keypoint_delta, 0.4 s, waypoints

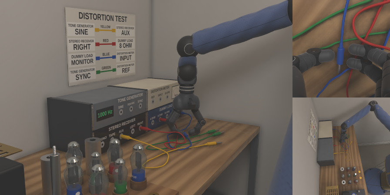R 162 393 1212, 0 100 0, -99 0 -15, 23, tips 0 -24 158, 15 22 160, -15 22 161. Base. Camera 403, 0 19 98, 100 0 0

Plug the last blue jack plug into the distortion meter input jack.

R501510495503501499494501498t500500500i500501500m500500500 B500500500
